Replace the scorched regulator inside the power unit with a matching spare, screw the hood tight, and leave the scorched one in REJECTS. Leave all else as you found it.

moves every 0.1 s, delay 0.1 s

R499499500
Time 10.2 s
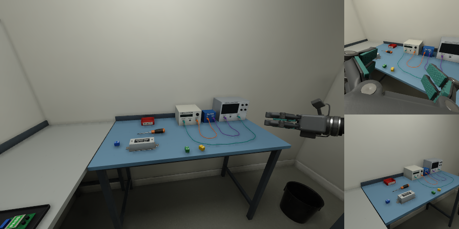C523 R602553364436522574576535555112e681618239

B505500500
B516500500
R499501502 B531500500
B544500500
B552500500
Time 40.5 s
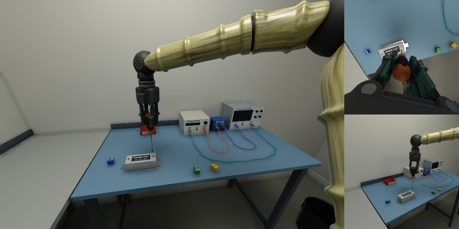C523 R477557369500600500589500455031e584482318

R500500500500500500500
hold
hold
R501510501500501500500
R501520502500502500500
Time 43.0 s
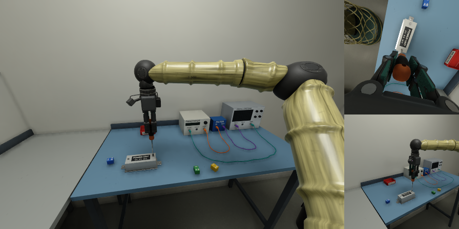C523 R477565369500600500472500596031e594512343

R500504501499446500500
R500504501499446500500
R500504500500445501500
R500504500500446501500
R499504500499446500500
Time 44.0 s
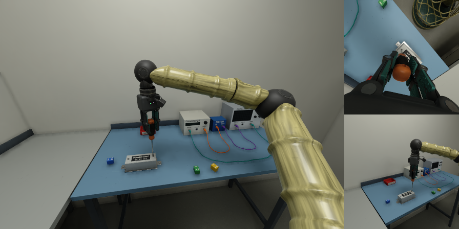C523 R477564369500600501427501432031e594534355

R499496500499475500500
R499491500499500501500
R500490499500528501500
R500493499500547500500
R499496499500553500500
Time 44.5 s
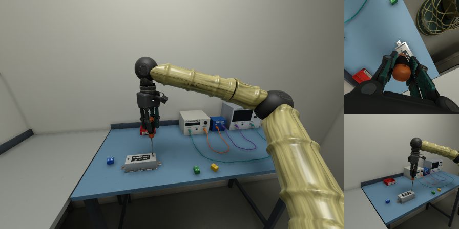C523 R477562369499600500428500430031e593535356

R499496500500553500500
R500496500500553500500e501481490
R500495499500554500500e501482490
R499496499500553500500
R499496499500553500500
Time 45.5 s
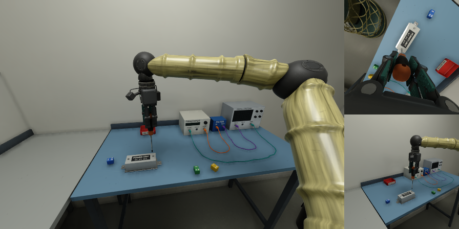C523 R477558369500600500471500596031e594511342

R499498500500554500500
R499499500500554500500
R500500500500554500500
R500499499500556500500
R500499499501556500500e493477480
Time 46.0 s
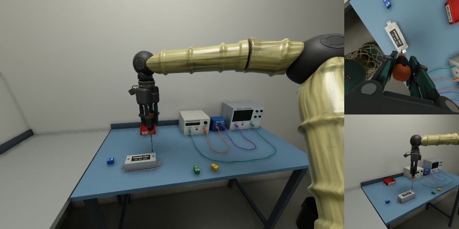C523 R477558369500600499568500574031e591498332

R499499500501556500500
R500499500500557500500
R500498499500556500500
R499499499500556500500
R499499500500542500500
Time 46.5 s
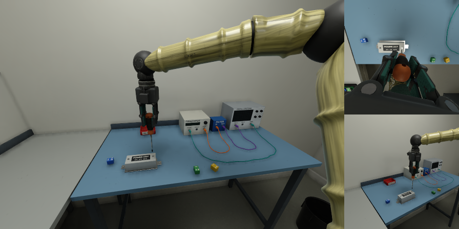C523 R477557369500600499597500476031e586484320

R500499500501518500500
hold
R501500500500500500500
hold
hold
R499502500
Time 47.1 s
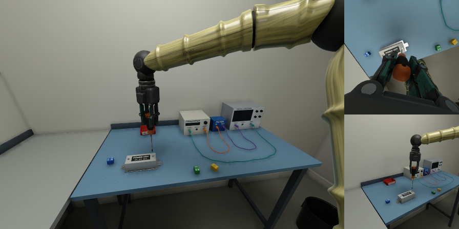C523 R477557369500600500587500451031e583479315

R500511500500502500500
R501519501500504500500
R501517501500503500500
R501510500
R500506500
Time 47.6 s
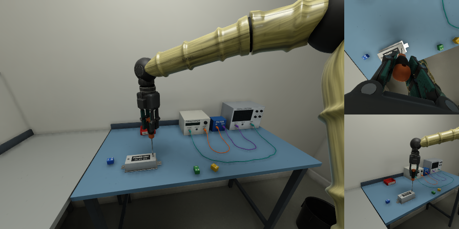C523 R477564369500600500585500447031e582480316

R499504500
R500503500
R500503500
hold
hold
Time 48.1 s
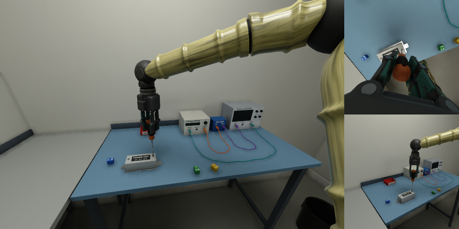C523 R477565369500600500585500447031e582480316

R499503500500476500500
R500504500500452500500
R501504501499444500500
R501504501499443501500
R500504500499443500500
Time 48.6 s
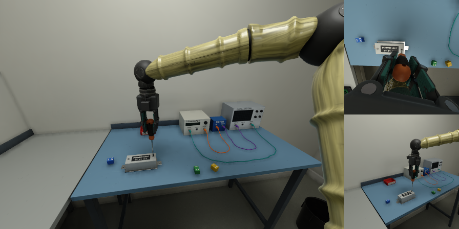C523 R477565369501600501600499500031e587487324

R500504500499444500500
R500504500499444500500
R500504500499443500500
R500504501499444500500
R500504501499445500500
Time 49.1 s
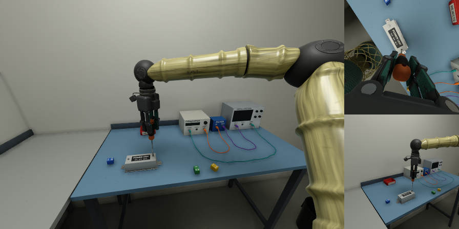C523 R477565369500600501548499588031e592502336

R500504501499446500500
R500504500499446500500
R500504500499445500500
R500504500499446501500
R500504501499446501500
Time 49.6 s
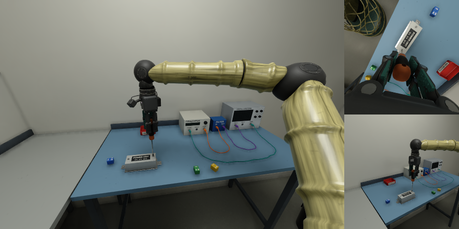C523 R477565369501600501450500586031e595514344

R500504501499446500500
R500504500500446500500e501526514
R500504500500446500500
R500504501499446501500
R500505501499446500500
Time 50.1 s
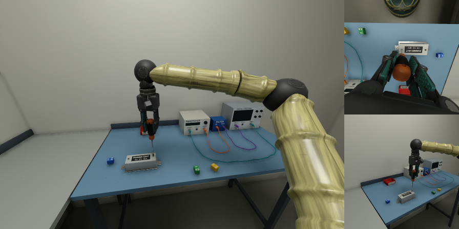C523 R477564369500600501400500502031e595525351

R499505500499446500500
R499505500499445500500
R500502500499454500500
R500496500499475501500e499511505
R500491500499501501500
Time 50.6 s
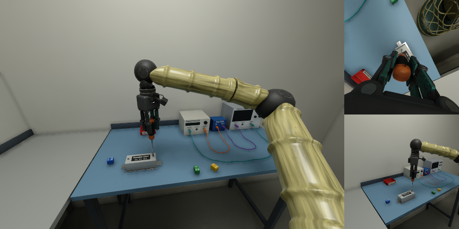C523 R477564369500600500442501419031e594534356

R499491499500528500500
R499494499500546500500
R499495499500552500500
R500496500500553500500
R500496499500553500500
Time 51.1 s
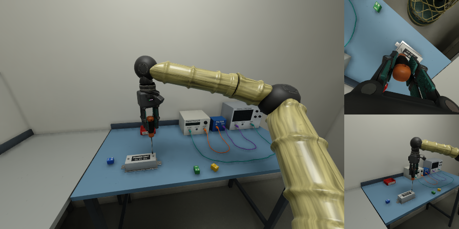C523 R477561369500600500408500460031e594528353

R499495499500554500500e501481489
R499495499501554500500
R499496500500553500500
R500496499500553500500
R500496499500554500500
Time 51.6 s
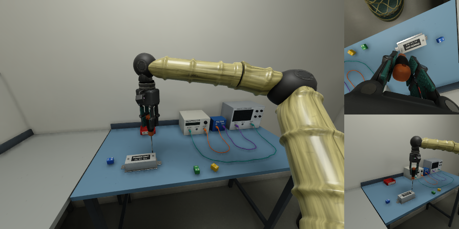C523 R477559369500600500418500557031e594516346

R499495500501554500500
R499495500501553500500
R500497499500554501500
R500498499500556501500
R500499499500557500500
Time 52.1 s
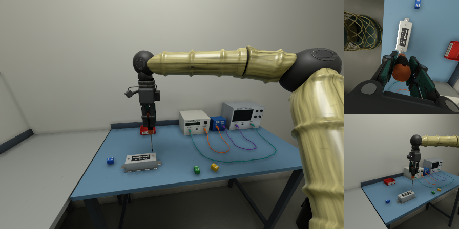C523 R477557369500600500506500600031e593503337

R499499500500557500500
R499499500500556500500
R500499500500556500500
R500499499500556500500
R500499499500557500500
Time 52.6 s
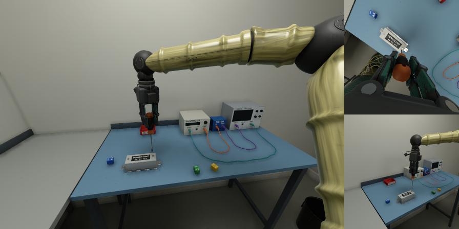C523 R477557369500600499591500542031e588489325

R500499499500556499500
R500499500500555499500
R499499500501540500500
R499499499501516500500
hold
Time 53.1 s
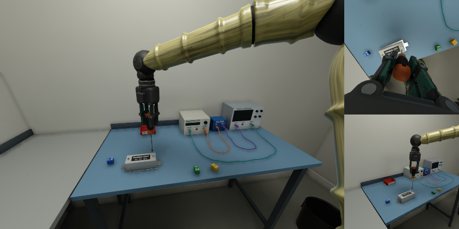C523 R477557369500600500585500448031e580476311

hold
hold
R500499500
hold
hold
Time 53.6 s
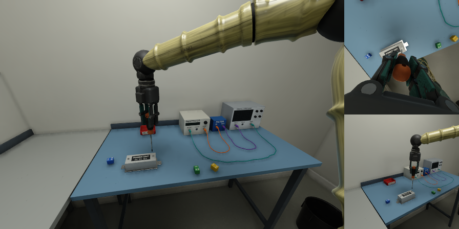C523 R477557369500600500584500446031e580476311

hold
hold
R501510501500502500500e506509512
R502520502500504500500e510515520
R502519503e507512515
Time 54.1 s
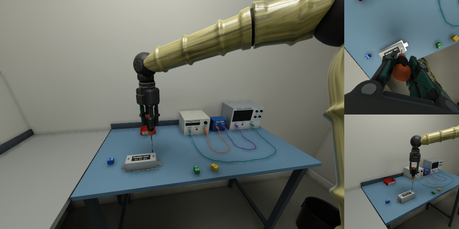C523 R477560369500600500583500444031e581477313

R500511500
R499505498
R499504500
hold
hold
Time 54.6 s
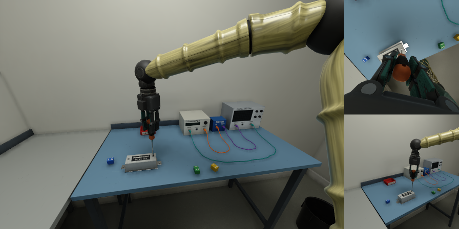C523 R477565370500600500582500443031e582481317

R500503500
hold
R500503500500497500500
R499503500500477500500
R499504501500456500500
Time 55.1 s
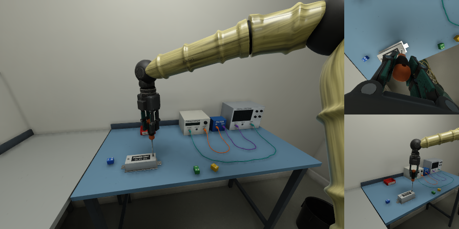C523 R477565369500600500586500448031e583481317

R500504501499447500500
R500504501499446501500
R500504500499446501500
R499504500499445500500
R500504500499444500500
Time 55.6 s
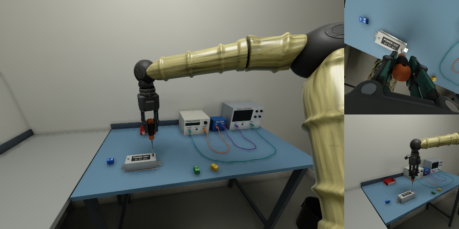C523 R477564369501600501590499544031e589493329

R500504500499445501500
R500504500499445501500
R500504500499445500500
R500504500499445500500
R500504500499445500500
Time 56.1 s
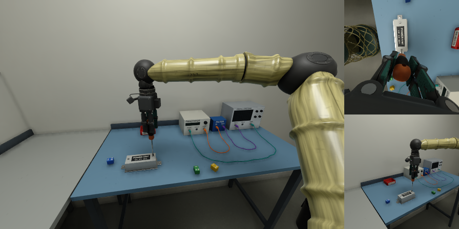C523 R477564369501600501509499600031e593506339

R500504500499445501500
R500504500499445500500e504528517
R500504500499444500500
R500504500499445500500
R501504500499447500500
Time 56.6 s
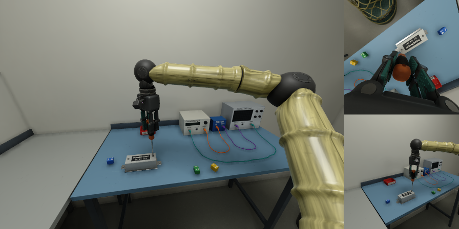C523 R477564369500600501418500557031e595519347

R501504500499447500500
R500504500499448500500
R500504500499449500500
R500499501499464500500
R500493500
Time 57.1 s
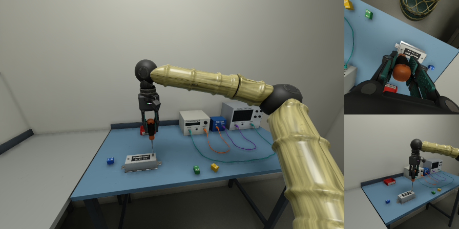C523 R477564369500600501406500466031e595529353

R500487500
R499484499e498487495
R497490499500513499500e498476489
R494496499501529500500e496474487
R491498498501538500500
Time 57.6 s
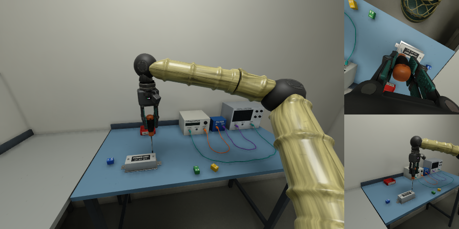C523 R477559369500600500403500475031e594525351

R487498498500544500500
R483497497500549500500
R479497496500551500500
R477497496501552501500
R476498497501552501500
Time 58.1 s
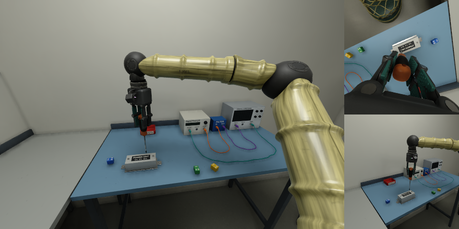C523 R468558368500600500419500559031e587512345

R476499496500552500500
R477499496500549500500
R479499496501546501500e480485492
R481499496501545501500
R481500498500549501500
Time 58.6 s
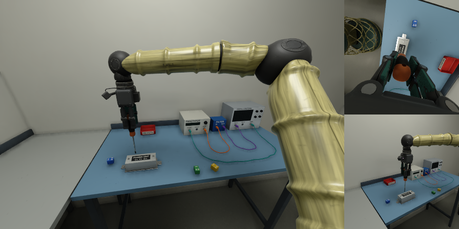C523 R456558366500600501500499600031e574499339

R481499497500553500500
R484499496500554500500
R489498498501554501500
R495499499501554501500
R499499499500548500500
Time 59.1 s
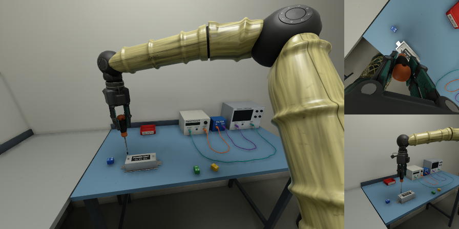C523 R448558364500600500584500554031e562487328

R500499499500527500500
hold
hold
R500500500500500500500
hold
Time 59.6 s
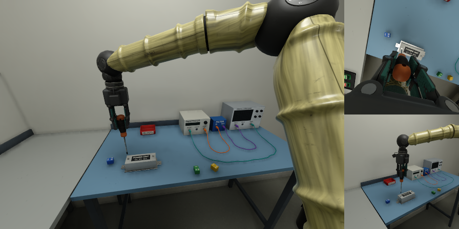C523 R448558364500600500597500522031e559481322

hold
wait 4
R500510500500505500500
R501519501500509500500e495498499
R500518501e496499500
R500510500500502500500e498501501
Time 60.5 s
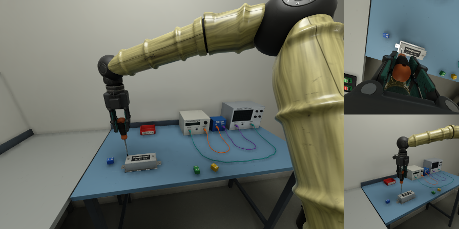C523 R448562365500600500599500515031e558481321

R500506500e499502501
R500504500e499501501
R500503499
hold
hold
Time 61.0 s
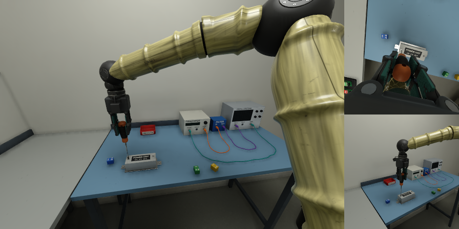C523 R448565365500600501599500514031e557481322

hold
R499503500499477499500
R499503500499453499500
R500503501499445500500
R501503501499445501500
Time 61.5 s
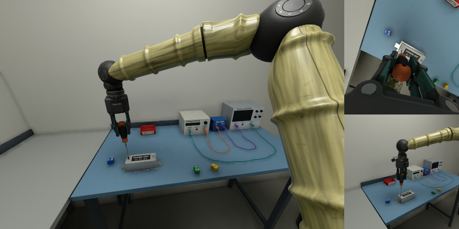C523 R448565365501600501589498546031e560485327

R501504500499444500500
R500504500499445500500
R500504501499445500500e508526522
R500504501499444500500
R500504500499445500500
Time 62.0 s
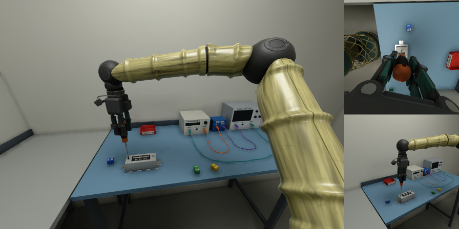C523 R448565365500600501505499600031e565500340

R500504500499445500500
R500504500499445500500
R500504500499444500500
R500504500499444500500
R500504500499445500500
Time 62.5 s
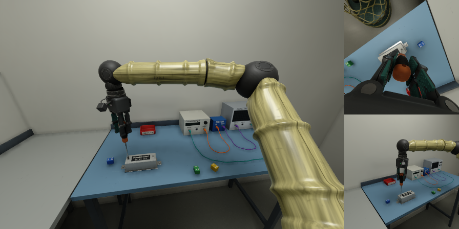C523 R448565364500600501416500555031e567513350

R500504500499446500500
R500504501499447500500
R500504501499447500500
R500504500499447500500
R500505500499447500500
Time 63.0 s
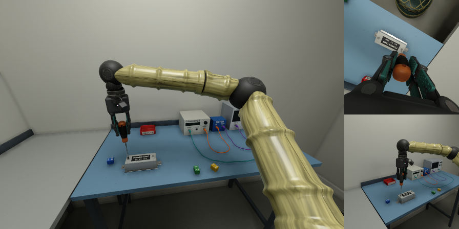C523 R448565365500600501409500458031e567525357

R500504500499448499500
R500500500499464499500
R500494500499485500500
R501490500500512500500
R500491499500538500500
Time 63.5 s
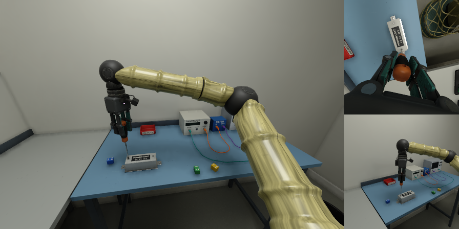C523 R448564364500600500460500408031e566532360

R499495499500550500500
R499496500500553500500
R500495500500554500500
R500495499500554500500
R500496499500554500500
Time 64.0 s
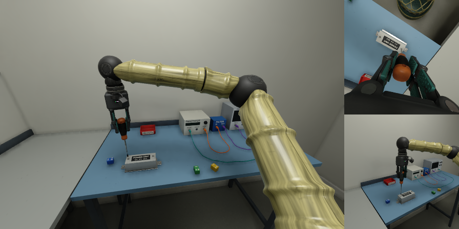C523 R448561364500600500404500472031e567521355

R500496499501554500500
R499495499501553500500
R499495499500553501500
R500496500500554501500
R500496500500555500500
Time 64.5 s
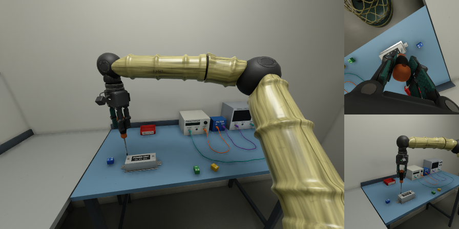C523 R447559364500600500427500568031e567507346

R500496499500556500500
R499497499500556500500
R500498499500556500500
R500499500500556500500
R500499499501555500500
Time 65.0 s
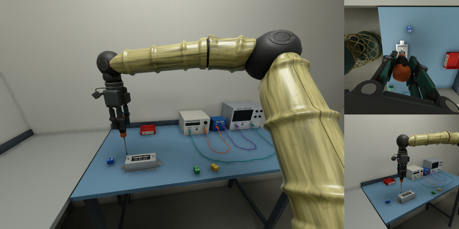C523 R447558364500600500524500597031e564494335

R500499499501557500500
R500499499500557500500
R499499500500557500500
R499500500500556500500
R500499499500555500500e480475465
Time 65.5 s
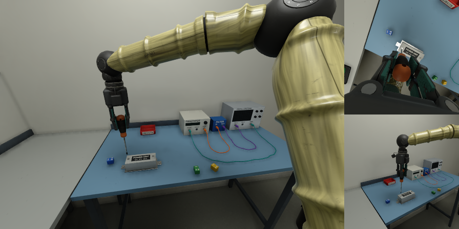C523 R447558364500600500597500525031e558480321

R500499499501549500500
R500499500501528500500
R500499500500508500500
hold
R500500500
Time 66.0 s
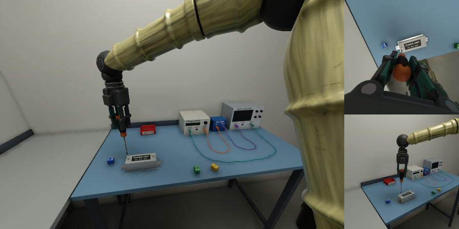C523 R448558364500600500591500459031e551472308

hold
hold
R501510501500502500500e504506509
R501520501500504500500e507511518
R501519502e507511518
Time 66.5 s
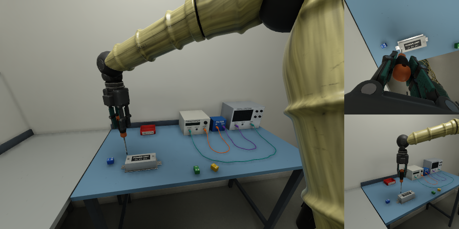C523 R448559364500600500591500458031e551473310

R500510501e506509514
R500505498e506508511
R500505499e505507509
Re503505507
hold
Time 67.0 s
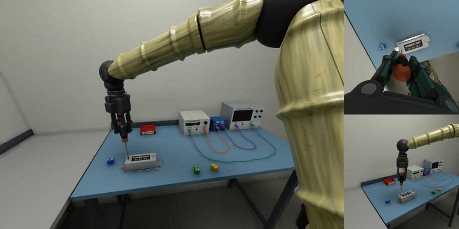C523 R448565365500600500590500456031e555478317

hold
hold
R500504500500477500500
R500504501500453500500
R500504502499444500500
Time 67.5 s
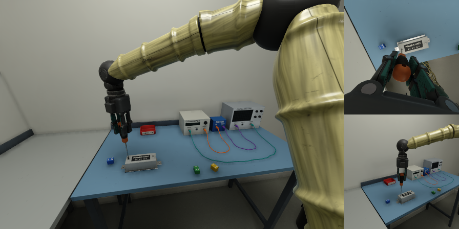C523 R448565365501600501595500469031e556480320

R500504502499443501500
R500504500499443501500
R500504500499443500500
R500504500499443500500
R500504501499443500500
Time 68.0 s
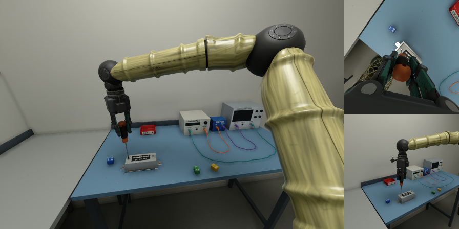C523 R448565365501600501573499568031e564494336

R500504501499443500500
R500504501499443500500
R500504500499445500500
R500504500499446500500
R500504500499445500500
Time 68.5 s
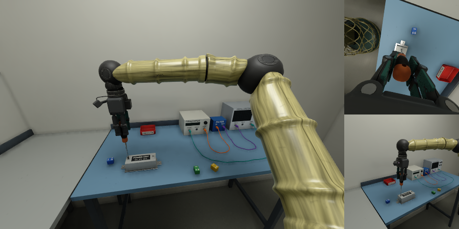C523 R448565365500600501477499597031e567508347

R500505500499445500500
R500505500499446500500
R500505500499446500500
R500505500499446500500
R500505500499446499500
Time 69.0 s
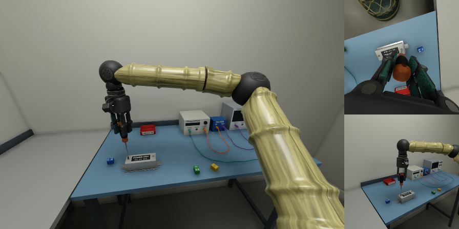C523 R448565365500600501405499531031e567521355

R500505500499446499500
R500505500499445499500
R500505501499445499500
R500505501499446499500
R500502500499456499500
